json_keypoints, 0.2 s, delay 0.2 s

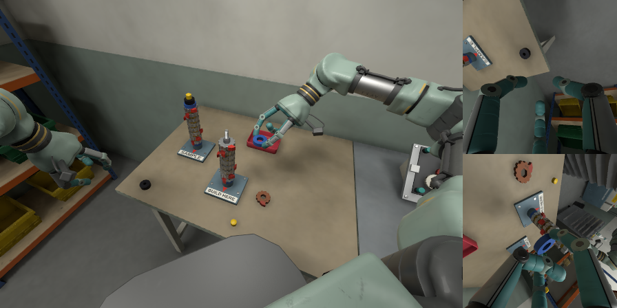R 457 -287 183, 0 70 -71, 0 71 70, 41, tips 0 28 102, 26 12 151, -26 12 151. L 546 192 158, 24 -20 -95, -74 60 -31, 49, tips 0 33 146, 28 -16 147, -28 -16 146. Base. Head -22 45. Camera 101 -32 551, 65 -27 -71, -38 -93 0
{"right": {"points": [456.6, -370.6, 268.9, 457.0, -308.6, 161.8, 457.1, -264.8, 204.6], "thumb": [0.0, 28.0, 101.9], "index": [26.1, 11.9, 150.9], "middle": [-26.4, 12.3, 151.2]}, "left": {"points": [517.8, 215.4, 271.7, 520.7, 212.4, 146.9, 571.8, 171.4, 168.1], "thumb": [0.0, 32.6, 146.4], "index": [27.8, -16.3, 146.9], "middle": [-28.4, -15.9, 146.2]}, "base": [0.0, 0.0, 0.000], "head": [-0.389, 0.788]}

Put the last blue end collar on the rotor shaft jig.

{"right": {"points": [461.6, -303.8, 341.9, 466.2, -235.8, 240.3, 468.2, -202.8, 273.3], "thumb": [0.0, 27.9, 101.3], "index": [16.3, 9.2, 148.7], "middle": [-16.8, 10.8, 149.2]}, "left": {"points": [557.0, 129.2, 199.8, 540.1, 145.2, 77.1, 590.1, 98.5, 83.4], "thumb": [0.0, 32.7, 146.9], "index": [28.1, -16.5, 147.0], "middle": [-28.7, -16.0, 146.3]}, "base": [-0.1, -0.2, 0.001], "head": [-0.386, 0.788]}
